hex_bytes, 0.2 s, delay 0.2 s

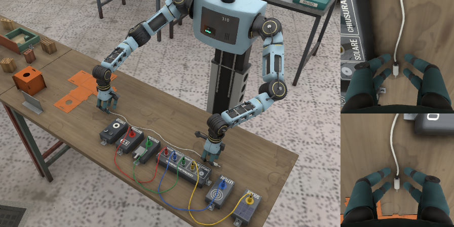R -323 1165 1172, 1 100 -5, -55 -3 -84, 26, tips 18 -21 131, 19 21 131, -19 21 131, -19 -22 131. L 178 1165 853, -4 100 -1, 54 3 84, 27, tips 19 22 131, 19 -21 131, -19 -21 131, -19 21 131. Base. Camera 1194, 0 72 70, 100 0 0

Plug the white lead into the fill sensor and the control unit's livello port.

7F87FC824800800800E238008208008007DA8008007DA80080081F80080280C828800800800DFB8007EF8008008268008008268008007E6800800800800
